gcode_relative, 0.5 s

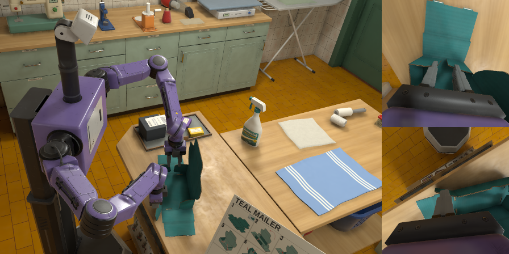R 391 -134 928, 1 15 -99, -20 97 14, 0. L 439 128 922, 1 0 -100, 98 20 1, 38. Base. Camera 495 -1104 2111, 0 79 -62, 99 7 9

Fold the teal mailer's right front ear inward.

T1 G91 G1 X26.9 Y-0.9 Z-5.6 A0.7 B-2.1 C0.3 S0.0
T2 G91 G1 X0.0 Y0.0 Z0.0 A0.0 B0.0 C0.0 S41.5
M100 (base) -0.4 0.0 0.0
